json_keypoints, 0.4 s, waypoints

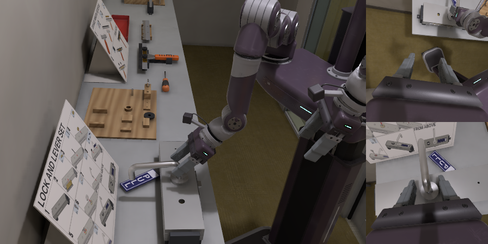R 492 -49 134, 57 -28 -77, -43 -90 1, 56. L 347 255 381, 22 -29 -93, -53 -84 14, 60. Base. Camera 969 685 879, -46 -69 -56, -86 50 8
{"right": {"points": [423.1, -15.0, 226.5, 508.5, -14.8, 134.0, 475.5, -83.4, 134.7]}, "left": {"points": [321.6, 289.5, 492.5, 326.5, 221.4, 386.0, 368.4, 288.3, 375.1]}, "base": [0.0, 0.0, 0.000]}

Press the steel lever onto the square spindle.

{"right": {"points": [447.5, -29.6, 226.3, 514.7, -19.4, 120.4, 482.6, -88.5, 120.7]}, "left": {"points": [321.8, 289.1, 492.5, 326.7, 221.2, 386.0, 368.6, 288.0, 375.0]}}
